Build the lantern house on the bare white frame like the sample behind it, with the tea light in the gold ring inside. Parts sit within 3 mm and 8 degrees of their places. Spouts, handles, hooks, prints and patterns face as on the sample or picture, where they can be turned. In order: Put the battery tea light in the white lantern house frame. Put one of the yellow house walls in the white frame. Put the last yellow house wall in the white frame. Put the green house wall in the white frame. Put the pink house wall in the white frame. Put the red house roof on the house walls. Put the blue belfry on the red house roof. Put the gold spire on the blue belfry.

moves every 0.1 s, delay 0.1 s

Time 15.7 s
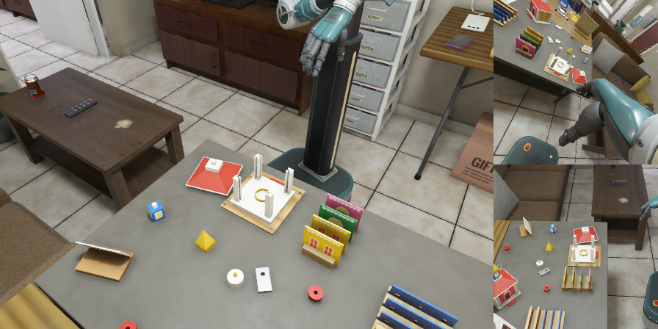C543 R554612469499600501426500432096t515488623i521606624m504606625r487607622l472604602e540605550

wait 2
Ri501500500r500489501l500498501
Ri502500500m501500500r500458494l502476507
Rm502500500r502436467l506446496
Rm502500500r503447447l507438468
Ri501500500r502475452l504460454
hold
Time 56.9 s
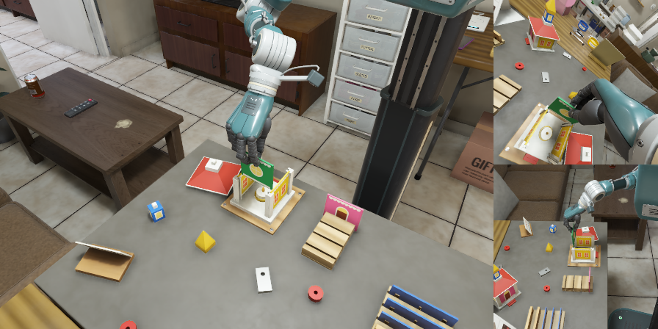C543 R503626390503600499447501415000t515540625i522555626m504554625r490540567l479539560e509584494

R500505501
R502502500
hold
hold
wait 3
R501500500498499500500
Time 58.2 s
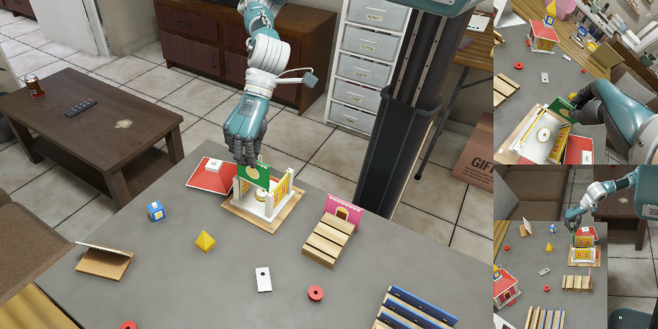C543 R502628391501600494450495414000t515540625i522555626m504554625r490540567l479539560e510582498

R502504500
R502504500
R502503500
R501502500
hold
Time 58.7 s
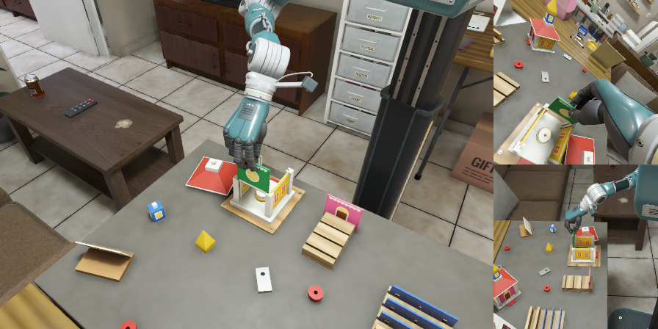C543 R502630391501600494450495414000t515540625i522555626m504554625r490540567l479539560e511582498

hold
hold
R502504500
R502511500
R502522500
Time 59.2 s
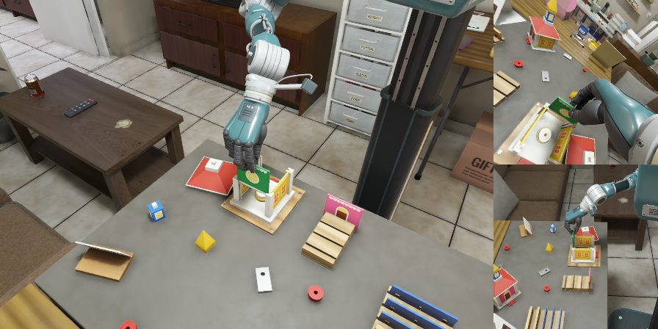C543 R502633391502600494450496414000t515540625i522555626m504554625r490540567l479539560e512583498

R501529500
R501531500
R501528500
R501519500
R502510499
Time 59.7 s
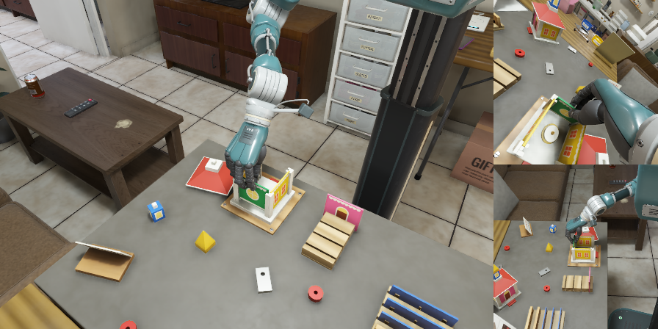C543 R502647391502600494450495414000t515540625i522555626m504554625r490540567l479539560e516587497

R502504500
hold
R501500500
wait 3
R501499500t499501499i499499499m500499499
Rt499500500i500499500m500499500
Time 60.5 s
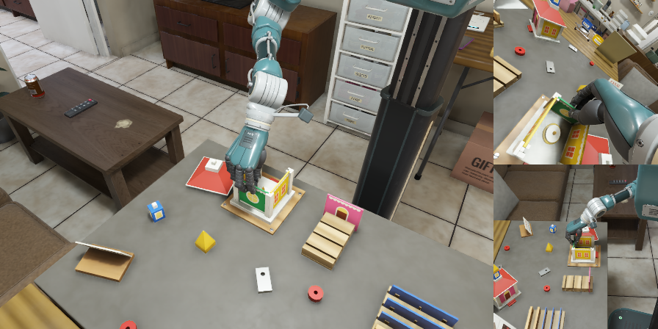C543 R502648391502600494450495414000t515540625i522555626m504554625r490540567l479539560e517587497

Rt500499500i500501500m500501500
R501498500t500499500i500502500m500502500
R501493500t500499500i500503500m500503500
R503487499t500498500i500503500m500503500
R514480497t500492499i500507500m500507500
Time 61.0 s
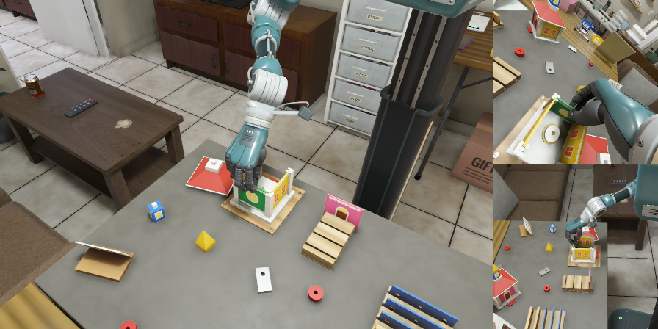C543 R503645391501600494450495414005t515537625i522558626m504557625r490540567l479539560e516587497

R526477495501501500500t500493499i501505500m501506500
R540483493t500495499m502504500
R549490490502502501500i501500500e524519488
R553495489502503501500e529521484
R553498489502502501500
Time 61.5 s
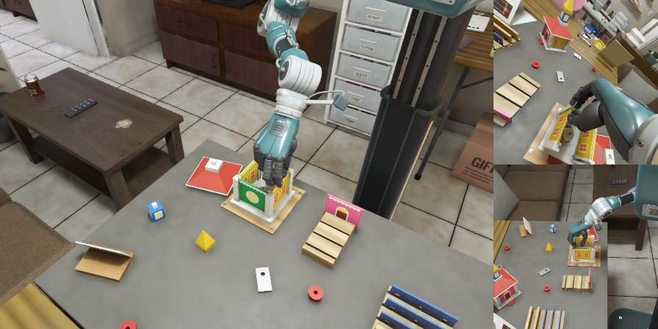C543 R524638387501600496447497415016t515531624i523563626m506562625r490540567l479539560e526595492

R552501490502502500500
R552504490502502500500
R551509490502502501500
R547516490502502501500
R531523493
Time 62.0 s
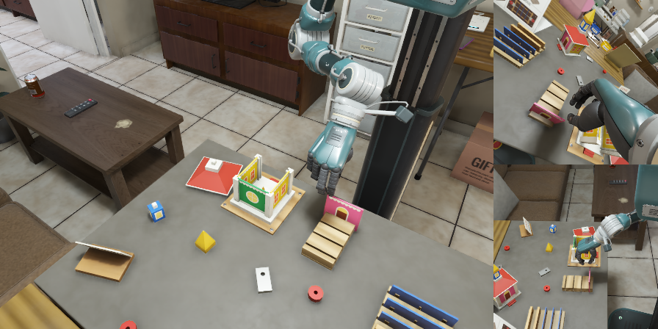C543 R551642382500600500444500417016t515531624i523562626m506562625r490540567l479539560e547603483

R514527497e507501498
R505524500e499500501
R501517500
R501509499
hold
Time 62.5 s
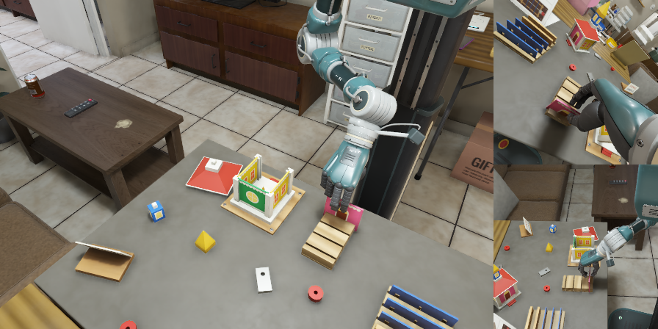C543 R555653381500600500444500417016t515531624i523562626m506562625r490540567l479539560e549604483

hold
hold
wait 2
R500500499
hold
hold
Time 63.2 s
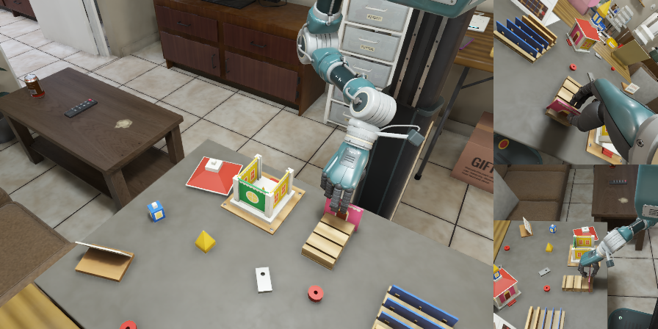C543 R555652381500600500444500417016t515531624i523562626m506562625r490540567l479539560e549604483

hold
Rt500506500i498497500m498496500
hold
Rt500506500i499497500
Rt501506499i500496499m499495499
Ri500495499m500495499
Rm500495499
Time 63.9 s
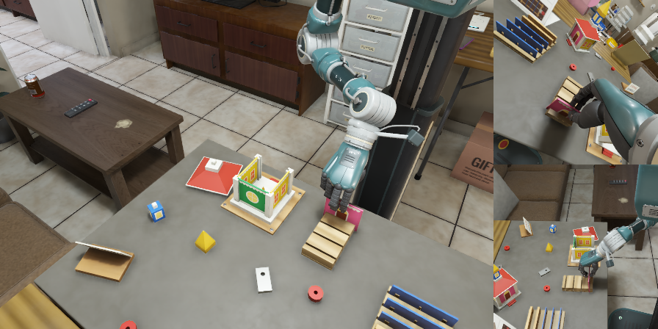C543 R555652381500600500444500417004t515538624i522558625m504557625r490540567l479539560e549604483

Rt500505500i499496499m500496499
Rt500507499i499496499m501495498
Ri499496499m501494498
Rt500510497i500496499m501494497
Rt500511497i500495499m500493497
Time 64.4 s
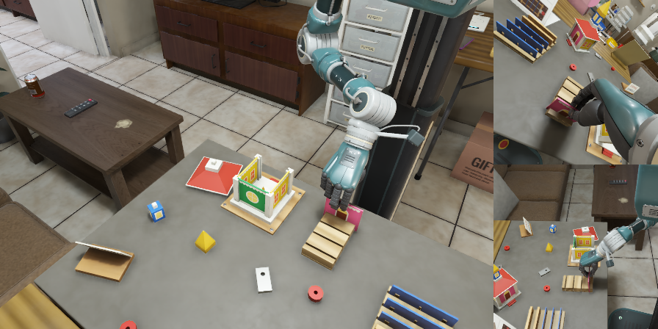C543 R555652381500600500444500417000t515540625i521554625m504554625r490540567l479539560e549604483

Rt500512496i501494498m500493496
R500500500t500510496i500493497
R500494500
R500486500
R500473500
R498462502
R489457508e489498503
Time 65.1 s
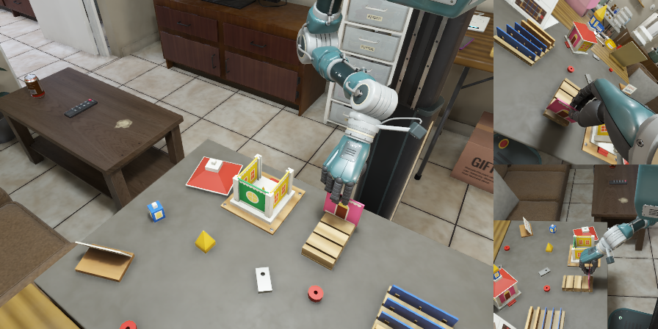C543 R554644381500600500444500417000t515539624i522553625m504553624r490540567l479539560e549604483

R479458516500499499500
R469466522
R463476526500499499500
R460484529500499499500
R459490530500498499500
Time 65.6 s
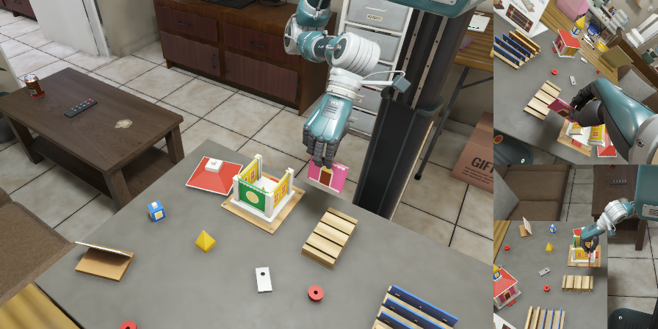C543 R539625392501600499445500416000t515539624i522553625m504553624r490540567l479539560e535597494

R459495531e461463540
R460499530e464458539
R466503524500499500500
R475507518
R487509510
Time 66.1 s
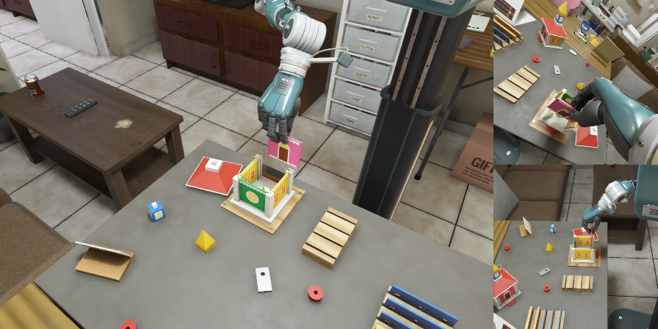C543 R518624407502600499447500415000t515539624i522553625m504553624r490540567l479539560e519577512

R496508504
R500505500
R501503499
hold
hold
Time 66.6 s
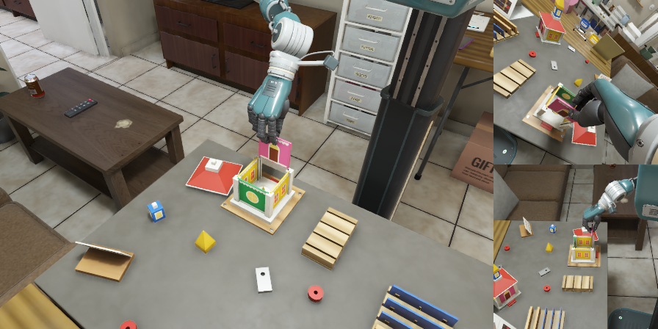C543 R515627409502600499447500415000t515539624i522553625m504553624r490540567l479539560e519576513

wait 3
R501500501
R501501502501500500500
R501502502
R501502500
R501503500
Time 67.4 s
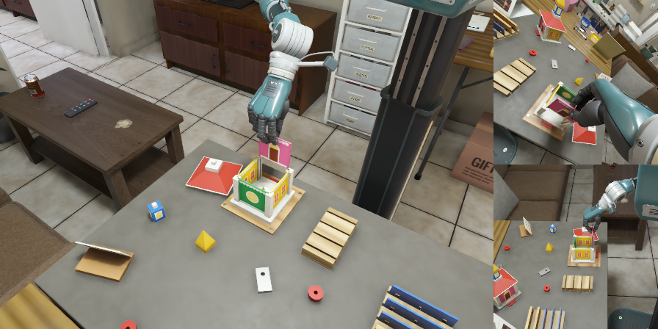C543 R515628410502600500447501415000t515539624i522553625m504553624r490540567l479539560e519576514

R501504499
R501504499
R501504499
R501503500
hold
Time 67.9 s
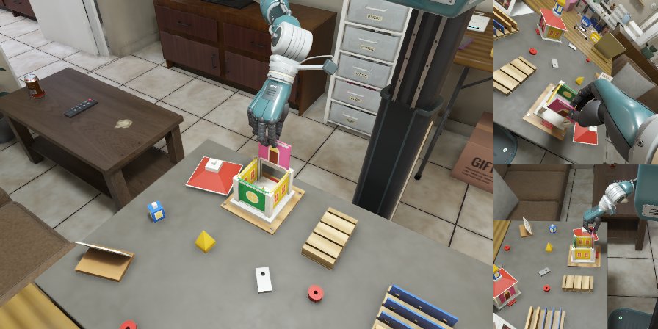C543 R515630410502600500447501415000t515539624i522553625m504553624r490540567l479539560e520577513

hold
hold
R501506499
R501512499
R501522500
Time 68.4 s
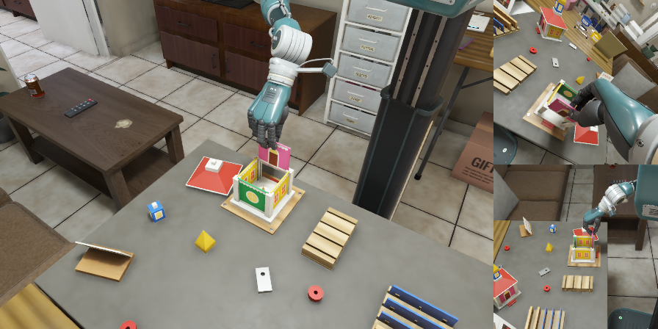C543 R515633410502600500447501415000t515539624i522553625m504553624r490540567l479539560e521577513

R501529500
R502531500
R502528499
R501519499
R500511500
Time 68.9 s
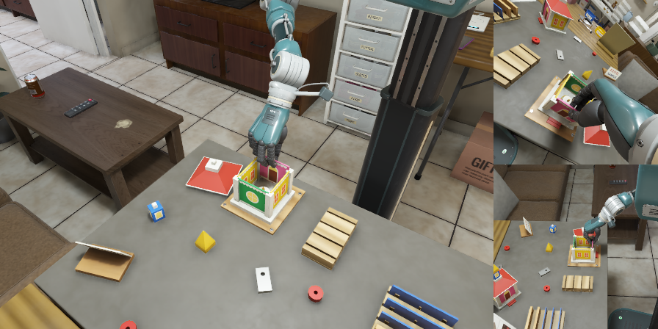C543 R515647410502600500447501415000t515539624i522553625m504553624r490540567l479539560e525581512

R501505500
hold
Rt499505499i499498499m500499500
Rt499507498i499496499
Rt499506498i499497499
R501500500t500502499i500498499m500499499
Rt500499500i501500500m500500499
R501500499t500499500i501501500m500501500
R501498499t500498500i500502500m500502500
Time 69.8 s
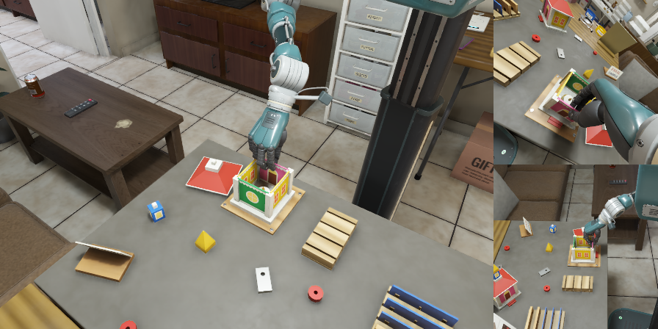C543 R515649410502600500447501415002t515537625i521554625m504554624r490540567l479539560e526582512

R501494500t500498500i500503500m500503500
R499487500500499500500t500494500i500506500m500506500
R491480503500498500500t500489500i501512501m501512501
R480476506500497501500t500485499i501517500m501517501
R467482510500494501500t500482499i502519500m501519501
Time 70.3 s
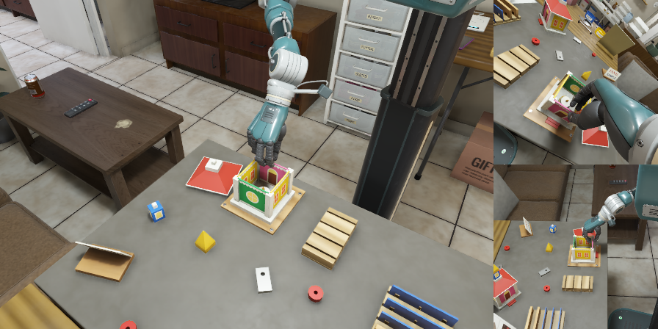C543 R512642411502600500449501414019t515529625i522563625m505563624r490540567l479539560e520576514

R457492513500492500500t500487500i501513500m501513501
R452500515500492500500m501507500
R452505515500492501500
R456512514500492501500
R460518513500493501500
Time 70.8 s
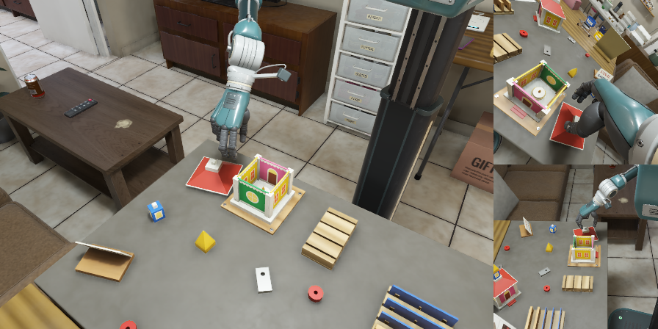C543 R488640418501600500462500408050t515514625i523579625m506579625r490540567l479539560e504558516

R472522510500495501500
R485522505500497501500
R496516502
R500509501
R502505500
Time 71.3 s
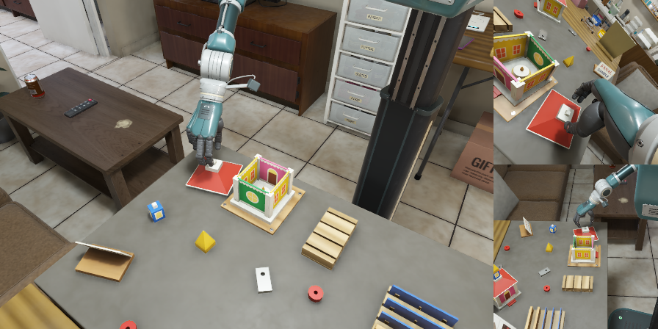C543 R476650422500600500468500405050t515514625i523579625m506579625r490540567l479539560e501559513

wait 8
R502499500
hold
R502499500
hold
hold
R501503500
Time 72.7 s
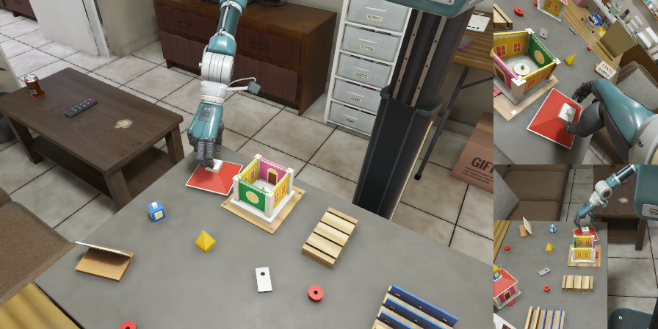C543 R477651422500600500468500405050t515514625i523579625m506579625r490540567l479539560e501559513

R501508500
R501513500
R500515501500499500500
R501512500
R501508500
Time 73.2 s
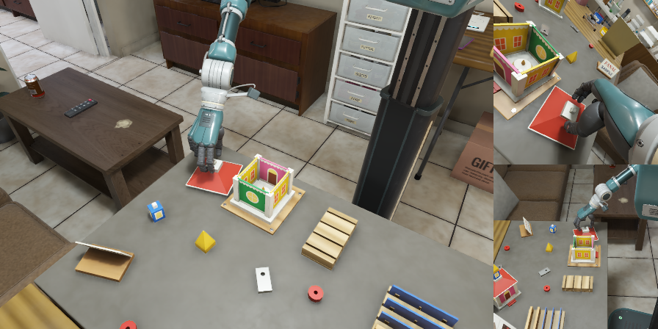C543 R476657422500600500469500405050t515514625i523579625m506579625r490540567l479539560e502563510

R502504500
hold
hold
hold
Rt500507500i501495500m500495500
Rt500512500i501489500m500489500
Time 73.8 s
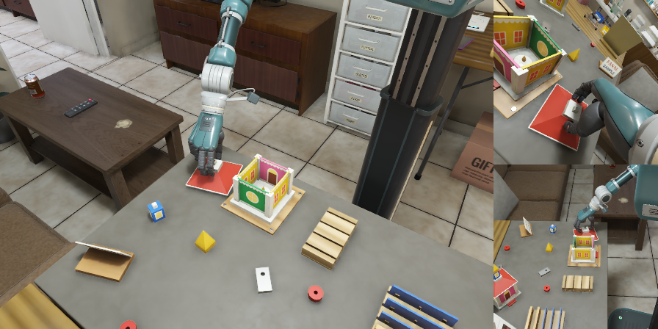C543 R477659422500600500469500405049t515515625i523578625m506578625r490540567l479539560e502564510

Rt500512500i500488500m500488500
Rt500504499i500498500m500499500r500500499
Rt501511498i499497499m500498499r500500497l500500498
Rt502521494i499493498m500494497
Rt502524493i498489497m500489496r500500497l501500497
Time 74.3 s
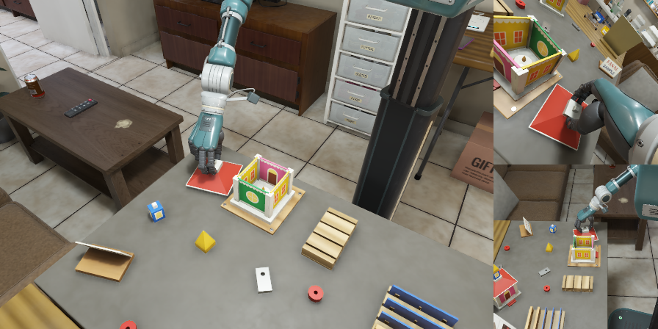C543 R477659422500600500469500405033t515524624i524572625m506572625r490540564l479539558e502564510

Ri499488497r500500497l501500497
R501496500t502523493i499485497m499486496r500500497
R501491500r500500497l500500498
R501481500500501500500i498486497m499487496r500500497l500500498
R502469499500503500500
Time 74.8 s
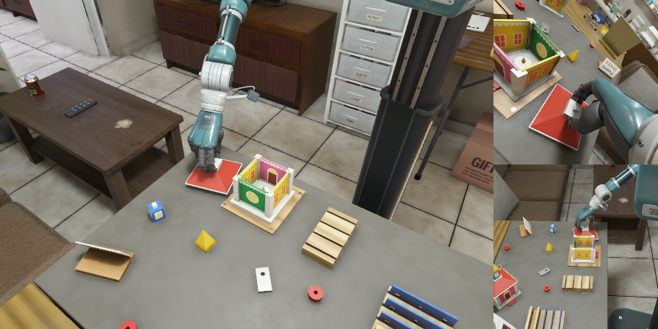C543 R476655422500600500468500405031t515524624i524571626m506571625r490540560l479539555e502561511

R505459498500505500500t502525493r500501497l500501498
R508452496500506500500
R514454491500507500500
R524463484500508500500t502525492r499501499l500501498
R534477477500508500500
